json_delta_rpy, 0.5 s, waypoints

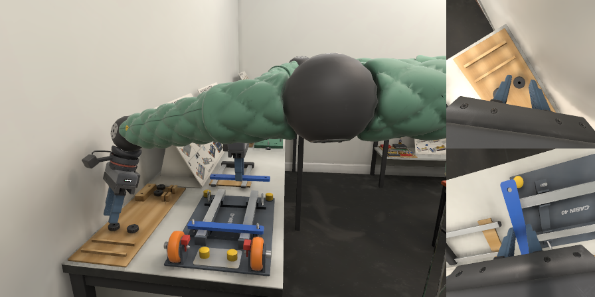R 771 12 876, 0 -1 -100, 0 100 -1, 23. L 1061 242 849, 24 24 -94, 71 -71 0, 37. Base. Camera 645 860 1218, 19 -94 -29, -98 -19 -3

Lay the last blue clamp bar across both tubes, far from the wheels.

{"right": {"position": {"x": 5.2, "y": 64.9, "z": -5.7}, "rotation": {"roll": 0.2, "pitch": -0.2, "yaw": 0.1}, "grip": 0.00}, "left": {"position": {"x": 0.0, "y": 0.3, "z": 0.2}, "rotation": {"roll": -0.1, "pitch": 0.0, "yaw": 0.0}}, "base": {"forward": 0.0, "left": 0.1, "turn_left": 0.0}}
